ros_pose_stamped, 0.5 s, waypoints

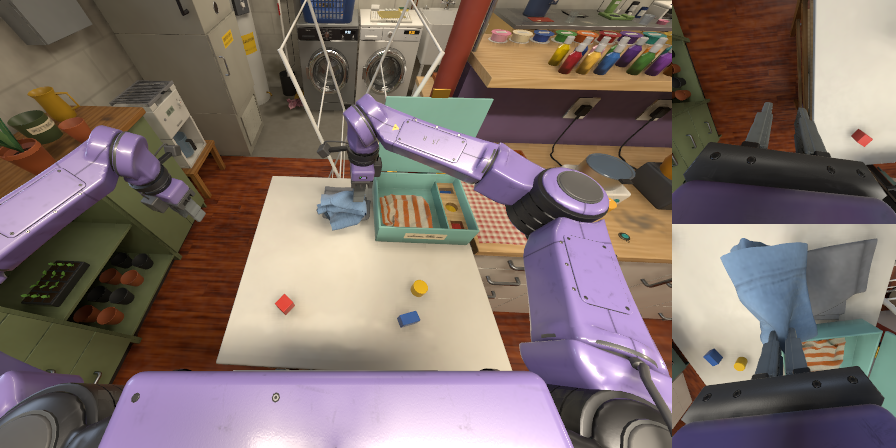R 533 -60 201, -1 -1 -100, 100 0 -1, 11. L 480 373 192, 13 -4 -99, -31 -95 -1, 33. Base. Head 0 55. Camera 123 0 651, 57 0 -82, 0 -100 0
right_pose: {position: {x: 0.5330, y: -0.0600, z: 0.2010}, orientation: {x: -0.707, y: -0.707, z: 0.004, w: 0.000}}
right_gripper: {position: 0.0109}
left_pose: {position: {x: 0.4796, y: 0.3730, z: 0.1916}, orientation: {x: 0.985, y: -0.158, z: 0.067, w: 0.008}}
left_gripper: {position: 0.0331}
base: {forward: 0.0000, left: 0.0000, turn_left: 0.000}
head: {pan: -0.001, tilt: 0.959}

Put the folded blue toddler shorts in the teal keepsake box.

right_pose: {position: {x: 0.6270, y: -0.0853, z: 0.2016}, orientation: {x: -0.726, y: -0.688, z: 0.000, w: -0.004}}
right_gripper: {position: 0.0062}
left_pose: {position: {x: 0.4796, y: 0.3733, z: 0.1918}, orientation: {x: 0.985, y: -0.158, z: 0.067, w: 0.008}}
head: {pan: 0.001, tilt: 0.959}
